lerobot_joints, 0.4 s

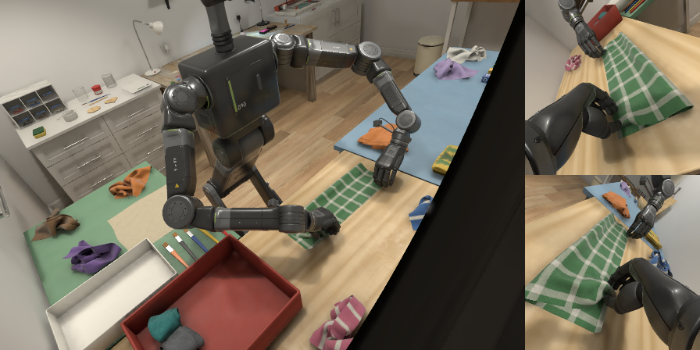R joints 39 35 -55 88 85 -61 -58, 425 -91 823, 1 10 -99, 3 99 10, 18, tips 15 30 125, 21 63 125, 4 63 125, -13 64 121, -28 65 109. L joints 67 51 -97 77 131 -50 -89, 446 233 822, 0 -10 -99, -3 99 -10, 18, tips 15 -30 125, 21 -63 125, 4 -63 126, -12 -63 122, -27 -65 109. Torso joints 358. Base. Camera 843 -561 1619, -63 44 -64, 68 72 -17
{"right_j1.pos": 38.8, "right_j2.pos": 35.1, "right_j3.pos": -54.6, "right_j4.pos": 87.7, "right_j5.pos": 85.3, "right_j6.pos": -61.3, "right_j7.pos": -58.0, "right_grip.pos": 19, "right_thumb_x.pos": 14.8, "right_thumb_y.pos": 29.7, "right_thumb_z.pos": 124.6, "right_index_x.pos": 21.0, "right_index_y.pos": 63.1, "right_index_z.pos": 125.4, "right_middle_x.pos": 4.1, "right_middle_y.pos": 63.3, "right_middle_z.pos": 125.3, "right_ring_x.pos": -12.6, "right_ring_y.pos": 63.6, "right_ring_z.pos": 121.3, "right_little_x.pos": -27.9, "right_little_y.pos": 65.2, "right_little_z.pos": 109.4, "left_j1.pos": 66.9, "left_j2.pos": 51.3, "left_j3.pos": -96.8, "left_j4.pos": 76.6, "left_j5.pos": 130.8, "left_j6.pos": -49.9, "left_j7.pos": -89.0, "left_grip.pos": 19, "left_thumb_x.pos": 14.8, "left_thumb_y.pos": -29.8, "left_thumb_z.pos": 124.8, "left_index_x.pos": 20.9, "left_index_y.pos": -62.6, "left_index_z.pos": 125.4, "left_middle_x.pos": 4.4, "left_middle_y.pos": -62.8, "left_middle_z.pos": 125.6, "left_ring_x.pos": -12.4, "left_ring_y.pos": -62.9, "left_ring_z.pos": 121.7, "left_little_x.pos": -27.4, "left_little_y.pos": -65.1, "left_little_z.pos": 109.2, "t1.pos": 358.3, "forward.pos": 0.0, "left.pos": 0.0, "turn_left.pos": 0.0}

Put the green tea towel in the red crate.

{"right_j1.pos": 41.2, "right_j2.pos": 36.3, "right_j3.pos": -54.9, "right_j4.pos": 91.3, "right_j5.pos": 83.6, "right_j6.pos": -64.0, "right_j7.pos": -52.9, "right_grip.pos": 31, "right_thumb_x.pos": 14.9, "right_thumb_y.pos": 21.9, "right_thumb_z.pos": 124.4, "right_index_x.pos": 21.0, "right_index_y.pos": 71.3, "right_index_z.pos": 125.4, "right_middle_x.pos": 4.1, "right_middle_y.pos": 71.4, "right_middle_z.pos": 125.3, "right_ring_x.pos": -12.6, "right_ring_y.pos": 71.8, "right_ring_z.pos": 121.5, "right_little_x.pos": -27.9, "right_little_y.pos": 73.9, "right_little_z.pos": 109.5, "left_j1.pos": 71.6, "left_j2.pos": 53.1, "left_j3.pos": -99.1, "left_j4.pos": 81.1, "left_j5.pos": 127.4, "left_j6.pos": -50.0, "left_j7.pos": -83.1, "left_grip.pos": 29, "left_thumb_x.pos": 14.8, "left_thumb_y.pos": -22.9, "left_thumb_z.pos": 123.9, "left_index_x.pos": 20.9, "left_index_y.pos": -70.7, "left_index_z.pos": 125.4, "left_middle_x.pos": 4.4, "left_middle_y.pos": -70.5, "left_middle_z.pos": 125.1, "left_ring_x.pos": -12.5, "left_ring_y.pos": -70.9, "left_ring_z.pos": 121.5, "left_little_x.pos": -27.6, "left_little_y.pos": -73.2, "left_little_z.pos": 109.2, "t1.pos": 358.4, "forward.pos": -0.1, "left.pos": 0.0, "turn_left.pos": 0.0}
